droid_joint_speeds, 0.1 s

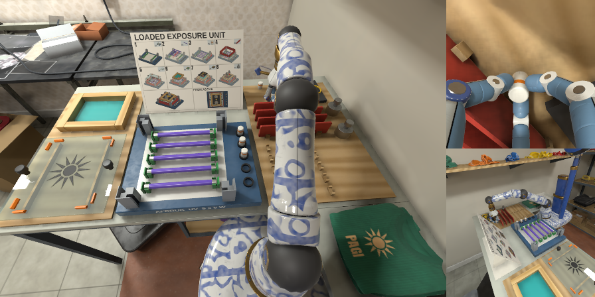R joints 8 54 -10 44 7 85 49, 653 -130 37, -5 -1 -100, 44 -90 -1, 16, tips 0 -17 145, 12 7 144, -14 9 145. Torso joints 364. Base. Head -5 53. Camera 14 145 580, 60 -5 -80, -9 -100 0

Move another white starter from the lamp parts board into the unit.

[0.00, 0.00, 0.00, 0.00, 0.00, 0.00, 0.00, 0.83, 0.000, 0.028, -0.023, -0.025, -0.011, -0.025, 0.026, -0.016, -0.035, 0.000, 0.000, 0.000, 0.00, 0.00, 0.00]
